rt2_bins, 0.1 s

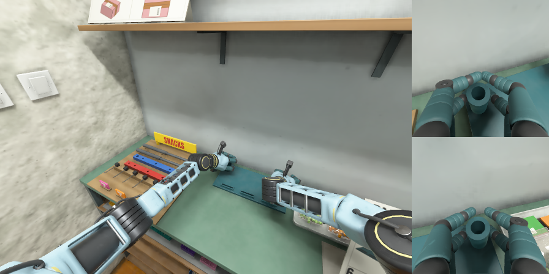R 734 -116 56, 81 -33 -48, -38 -93 0, 13, tips 19 -15 131, 19 14 131, -19 17 132, -19 -23 133. L 767 130 61, 78 -41 -47, -47 -88 0, 0, tips 19 8 127, 19 -4 125, -19 -20 132, -19 15 131. Base. Head 20 32. Camera 146 30 585, 79 29 -54, 34 -94 0

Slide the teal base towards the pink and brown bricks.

0 126 128 128 128 128 128 224 128 128 128 128 128 128 128 127 128 128 129 128 126 129 128 128 128 128 255 128 130 129 128 125 130 128 125 130 128 131 131 128 128 128 128 128
